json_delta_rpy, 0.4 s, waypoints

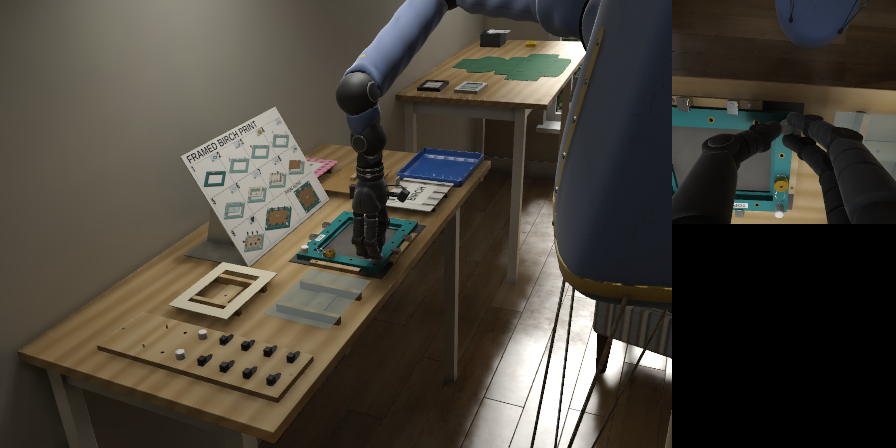R 542 -299 54, -1 0 -100, 20 98 0, 3, tips 0 -15 177, 15 13 178, -15 9 178. Base. Camera 228 1042 773, 26 -87 -43, -96 -26 -6

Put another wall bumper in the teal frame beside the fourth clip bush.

{"arm": {"position": {"x": 1.8, "y": 0.2, "z": -5.1}, "grip": 0.00, "thumb": {"thumb_x": 0.0, "thumb_y": 6.4, "thumb_z": -2.3}, "index": {"index_x": 0.0, "index_y": -8.8, "index_z": -3.8}, "middle": {"middle_x": 0.0, "middle_y": -0.2, "middle_z": 0.1}}}
